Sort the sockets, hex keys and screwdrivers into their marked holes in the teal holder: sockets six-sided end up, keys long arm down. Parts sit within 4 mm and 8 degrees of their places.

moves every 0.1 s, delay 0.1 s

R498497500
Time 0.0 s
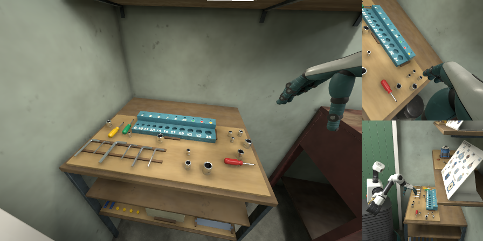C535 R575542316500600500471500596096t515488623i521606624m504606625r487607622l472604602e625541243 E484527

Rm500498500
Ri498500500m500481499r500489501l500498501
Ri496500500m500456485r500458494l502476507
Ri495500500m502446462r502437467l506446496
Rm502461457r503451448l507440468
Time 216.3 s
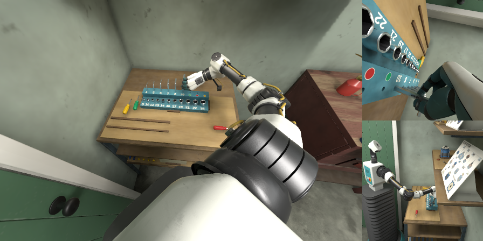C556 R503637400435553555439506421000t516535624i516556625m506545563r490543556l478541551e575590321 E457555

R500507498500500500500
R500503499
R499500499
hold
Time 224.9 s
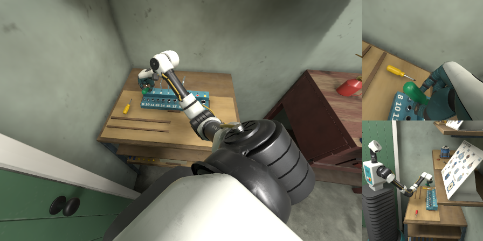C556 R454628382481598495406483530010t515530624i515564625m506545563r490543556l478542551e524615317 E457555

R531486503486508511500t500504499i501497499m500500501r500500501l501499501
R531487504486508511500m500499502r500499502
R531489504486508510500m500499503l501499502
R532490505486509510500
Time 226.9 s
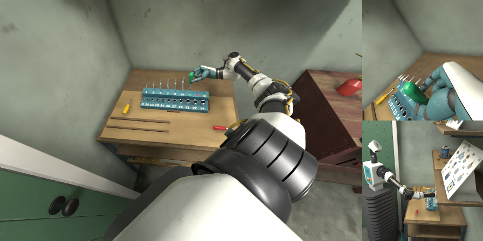C556 R515626401416537461458499591010t515530624i516565625m506544566r490542559l478541553e578585322 E457555

hold
hold
hold
hold
R499500498499500499500
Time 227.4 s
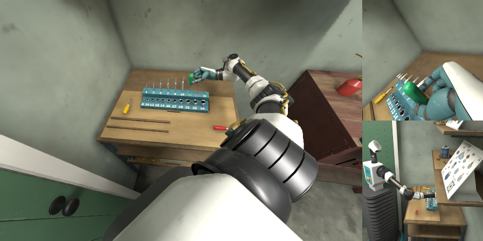C556 R515627401416537461457499590010t515530624i516565625m506544566r490542559l478541553e576587322 E457555

R499503498
R498504498499500499500
R499504498
R499504499
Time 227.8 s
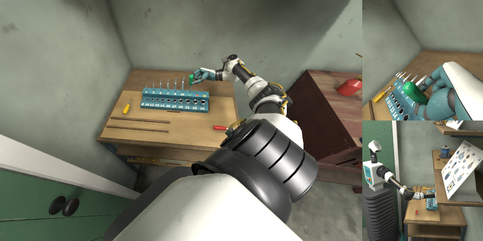C556 R515629401416538460457501590010t515530624i516565625m506544566r490542559l478541553e575588322 E457555

R499504499
R499505498
R500506497t500505499
R500503498t500506498i500495499r500500499
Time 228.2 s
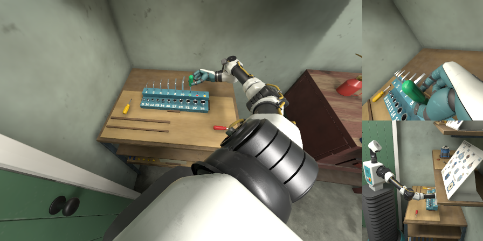C556 R515631401416538460457501590010t516530624i516564625m506544566r490542559l478541553e573590323 E457555

Rt500505499i500496500m500500499l500500499
Rt500503499
Rt500504499i500495499
R499498499
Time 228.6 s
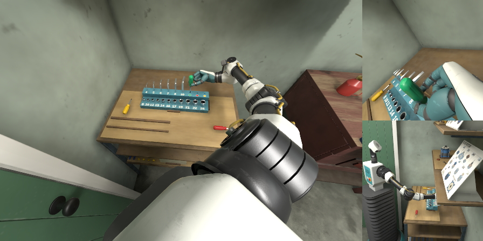C556 R515633401417538460457501590008t517531624i516564625m506544565r490542558l478541553e573590323 E457555

R498495501t499503499i500497499m500500501
R497492506500501499500r500500501l501500501
R495498519500505498500i500496499
R494505529500509497500m500500501
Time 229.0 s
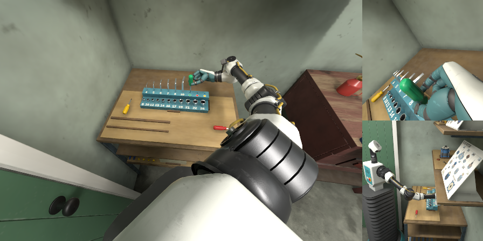C556 R515632403417538460458501591009t516531624i515564625m506544566r490542558l478541553e572590323 E457555

R493506530499514495500t501504499i501495499
R494501526500517493500t501505499i501494499
R497495519501519493500t500507499i501493499m500501499r500500499l500500499
R499492514501520494500t500508498i501492498m500501498r500501498
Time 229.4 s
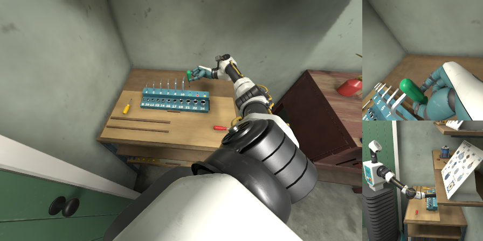C556 R513634415414544475475504597009t516531623i515564625m506544566r490542559l479541553e566593325 E457555

R499491510502519495500t500509498i501491497m500501498l500501498
R498491508502518496500i502490497m500501498r500501498
R498492505502516497500t501510497
R498492502502514498500t501509498i501492498
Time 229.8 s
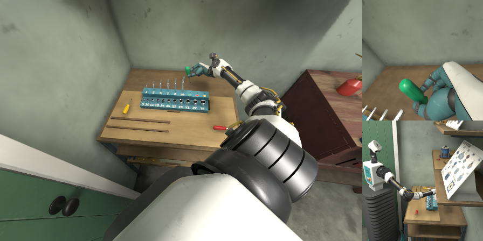C556 R512632423414551500502503600008t515531624i515563625m506545564r490543557l478542552e573593320 E457555

R498493501502513499500t501510497i501491497
R498494500502513499500t500506498i500494498
R498494499503513499500t501507498i501493498
R498493498503512500500t501508498i501491498
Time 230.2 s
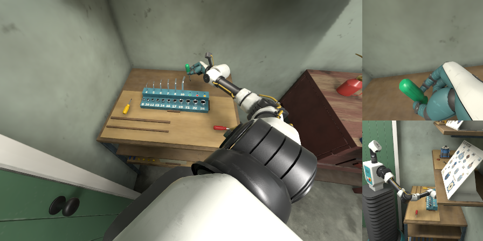C556 R512630424418553520523499597009t515531624i515564625m506545563r490543556l478542551e575600314 E457555

R499494497503513500500t501510498i502490498
R500495496503514500500t501510497
R500495495503515500500i502489497
R500495493503517501500i501489497
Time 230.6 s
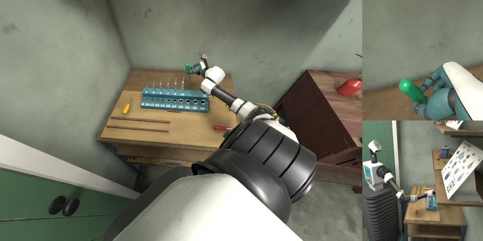C556 R512628424422552535539496592008t516531624i516564625m506545563r490543556l478542551e574604311 E457555

R499496491503519502500
R500496489504519503500
R500496488504519504500
R500498485503519504500
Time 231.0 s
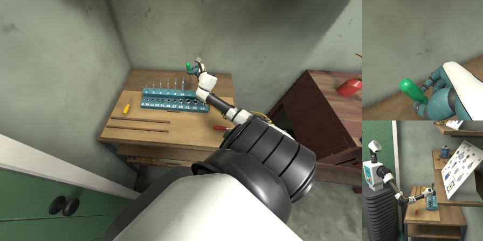C556 R513627422433549556562493578008t516531624i515563625m506545563r490543556l478542551e571610307 E457555

R499499483503519505500
R500501477503519505500
R500503472502518505500
R500504465501515505500t500509498i501491497
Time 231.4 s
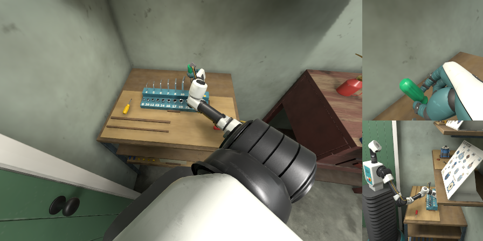C556 R514627415449542575581495558008t516531624i515563625m506545563r490543556l478542551e564619301 E457555

R499505460501512505500t501510498i502489497
R499506468
R499507480500502501500t501511497
R499505492t500509498i501491498
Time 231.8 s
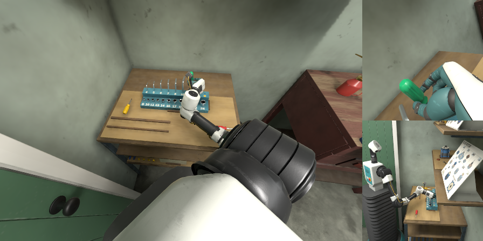C556 R515629401461538584590500543008t516531624i515563625m506545563r490543556l478542551e560625291 E457555

Rt500505499i500495499
Rt500504499i500496499m500499501r500500501l500499501
R499499499m500499502r500499502
Rm500499503l501499502
